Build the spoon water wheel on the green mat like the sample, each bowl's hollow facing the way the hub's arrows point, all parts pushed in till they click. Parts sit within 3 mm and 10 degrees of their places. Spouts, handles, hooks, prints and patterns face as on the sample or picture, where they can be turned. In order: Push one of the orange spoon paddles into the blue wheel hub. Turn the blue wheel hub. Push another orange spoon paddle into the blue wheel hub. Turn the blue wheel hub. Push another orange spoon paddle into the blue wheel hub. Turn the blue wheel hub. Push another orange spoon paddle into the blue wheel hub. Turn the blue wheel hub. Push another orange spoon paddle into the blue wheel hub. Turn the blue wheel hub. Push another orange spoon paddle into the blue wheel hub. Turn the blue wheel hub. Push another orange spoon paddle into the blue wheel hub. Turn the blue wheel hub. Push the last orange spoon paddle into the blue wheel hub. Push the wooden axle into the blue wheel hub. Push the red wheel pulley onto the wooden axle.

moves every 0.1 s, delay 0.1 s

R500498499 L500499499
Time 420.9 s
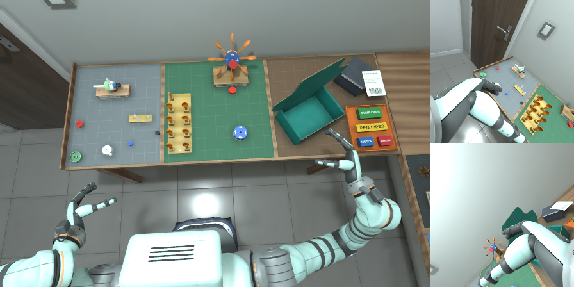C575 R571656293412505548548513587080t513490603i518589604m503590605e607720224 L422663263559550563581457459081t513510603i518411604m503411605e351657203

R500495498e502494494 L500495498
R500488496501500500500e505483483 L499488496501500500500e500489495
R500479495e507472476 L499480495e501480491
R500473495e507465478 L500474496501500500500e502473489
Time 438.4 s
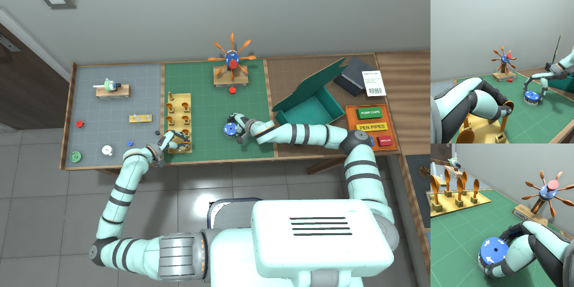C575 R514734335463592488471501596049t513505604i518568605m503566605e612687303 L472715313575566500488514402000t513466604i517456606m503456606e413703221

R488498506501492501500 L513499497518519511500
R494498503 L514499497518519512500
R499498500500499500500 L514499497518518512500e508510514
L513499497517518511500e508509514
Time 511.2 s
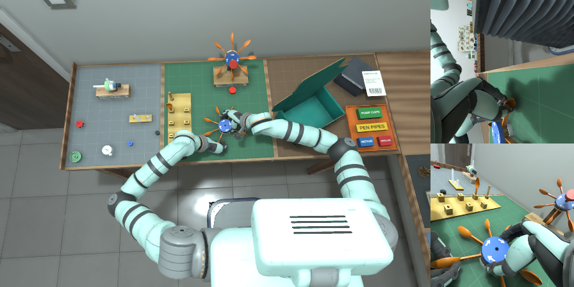C575 R509734337465592483457500590048t511509604i518570605m503569606e606697300 L502737319523581554409498542000t517466603i518454606m505456606e421705256

Rt501514499i500490499m500494499 Lt498510501i500488500m500489500
Rt501514499i500491499m500495499 L501497498t497515501i500488499m499488500
Rt500513499 L499490493t497512501i500492499m499491500
L494482489499499499500t498504501
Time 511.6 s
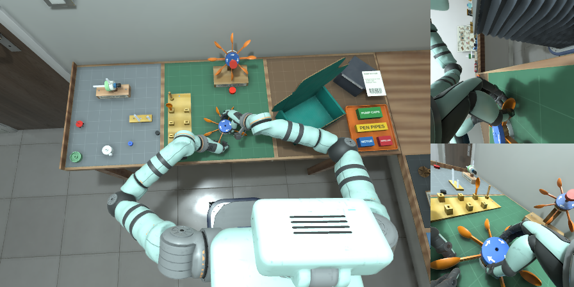C575 R509734337465592483457500590049t511508604i518570605m503569606e606697300 L502736318523581554409498542019t515476604i518444606m505446605e421705256

Rt500513499i500492500 L486478493493494495500i500501500
L478478501487487492500t499498500
L473480507484483490500t499499500
R501499499500501500500 L472482510483482488500
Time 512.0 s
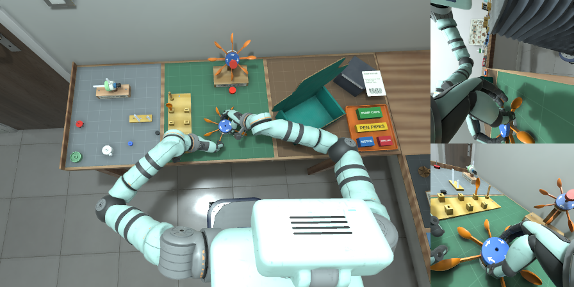C575 R509734337465592483457500590049t511508604i518570605m503569605e606697300 L494727317523586546405511528021t513477604i518443605m504443605e415698253

R501498499500506500500t501512499 L472483511483482488500
R501498498500512500500 L473484510482482488500
R501499497500519500500 L472484510482482488500
R501499496500524500500 L472483510483482489500
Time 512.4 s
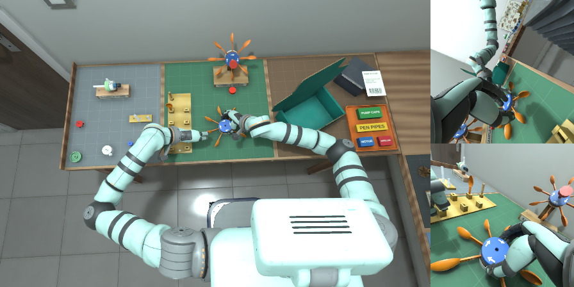C575 R509734337463592488470500595049t511507604i518570606m503569605e605699299 L482721321530591528406533494021t513477604i518444605m504443605e410692248

R501498497501527500500 L472483510483482489500
R500499497501527500500 L472484510483481488500
R500499497500527500500 L472484510482481488500
R500498497500526500500e473512490 L472484510482482489500
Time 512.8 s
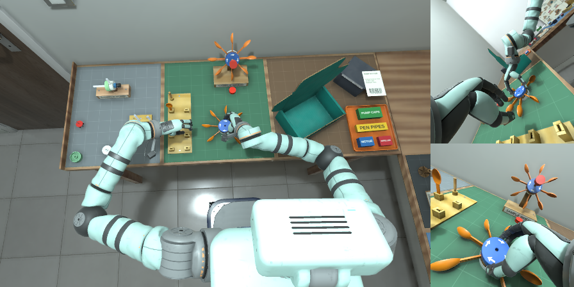C575 R509734336461592504510500599049t511507604i518570606m503569605e598706295 L469714325541590513420543458021t513477604i518444605m504443605e406686244

R500499497501520499500 L472484510483482489500
R501499498501514499500t500509500i500494500m500497500 L472485510483482488500
R501498498500508500500t500503500i500498500m500499500 L473488511483482489500e499498498
Rt500499500i500501500m500501500 L475491514482481489500e502506502
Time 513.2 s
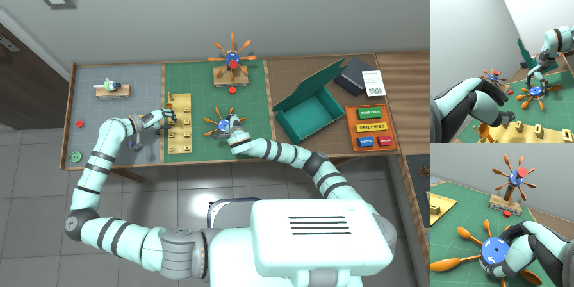C575 R509734336464592515537500593050t510507604i518570606m503569606e588711291 L456707330555583503444540427021t513477604i518444605m504443605e404679242

Rt500499500i500501500m500501500 L479497518482481488500e504510507
R501498499500499500500t500498500i500502500m500502500 L482504522483482489500e505508512
R501491500500494500500t500498500i500503500m500503500 L485512528483482489500
R501484500500488500500t501495500i500506500m500507500 L488516531483481489500
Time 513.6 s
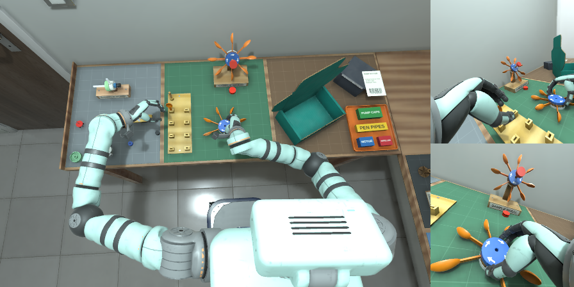C575 R509733336464592514536500593053t510505604i518572606m503570606e587711290 L446708339570572499474524406021t513477604i518444605m504443605e405682245

R502487501500481500500t501495500i500506500m500508500 L491519532483482490500
R502492502500475500500t502496500e527481515 L494519530485484491500
R502496502500472500500e528480514 L502517521490488494500
R502497501500471501500 L509514511495493497500
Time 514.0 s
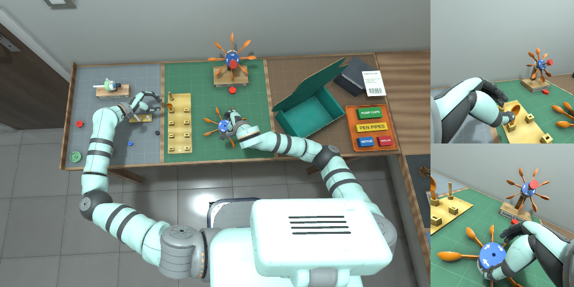C575 R509729337461592502505500600065t512500604i518578606m503578606e596705295 L443716353581559502501502400021t513477604i518444605m504443605e410685255

R501497501500471501500 L507507503
R501498502500473500500 L503501500
R501498501500479500500
R502498501500485501500 L501498499500500500500
